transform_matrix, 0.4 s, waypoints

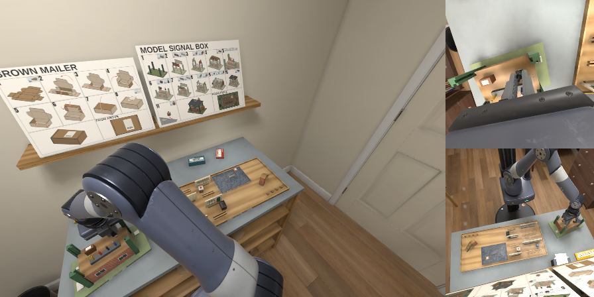R 484 323 122, 17 3 -98, 18 -98 1, 13. Base. Camera 16 112 755, 68 -39 -62, -50 -87 0
matrix: 0.968 0.185 0.171 0.484 0.183 -0.983 0.027 0.323 0.173 0.005 -0.985 0.122; gripper: 0.013
base: 0.000 0.000 0.000

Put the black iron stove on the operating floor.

matrix: 0.968 0.185 0.171 0.484 0.183 -0.983 0.029 0.323 0.174 0.003 -0.985 0.116; gripper: 0.007
base: 0.000 0.000 -0.001
